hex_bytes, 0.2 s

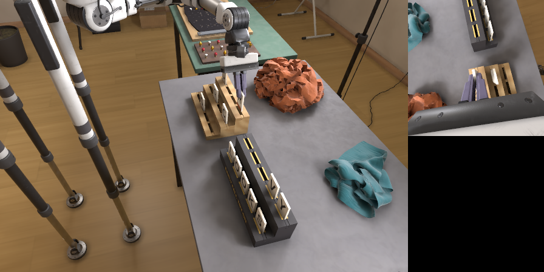R 117 556 725, 11 88 -45, -97 0 -24, 5. Base. Camera 710, 0 72 69, 100 0 0

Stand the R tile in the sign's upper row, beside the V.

9DA81C74F7F97C47FBFFF800800800
